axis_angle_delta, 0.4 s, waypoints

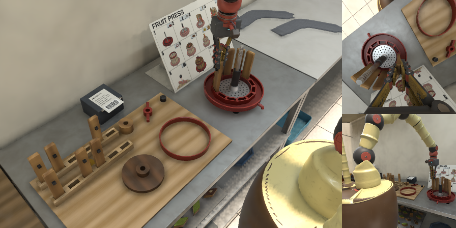R 607 -215 189, 0 1 -100, 38 92 0, 11. Base. Camera -13 509 884, 54 -43 -72, -61 -79 1

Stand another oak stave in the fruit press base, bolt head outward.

position: 0.0 0.0 -1.1; gripper: 0.7
base: 0.0 0.0 0.0
